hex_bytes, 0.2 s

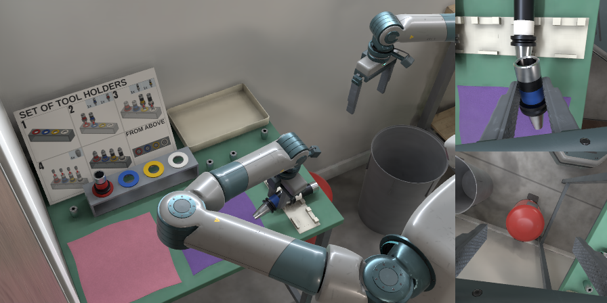R 429 1157 1177, 0 100 0, -77 0 -64, 128. L 152 1273 890, -4 99 14, 60 14 -79, 34. Base. Camera 1366, 1 77 64, 100 -1 0

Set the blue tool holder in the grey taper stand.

80080080080080080000066D68E7BE8B79646F2D0C800800800
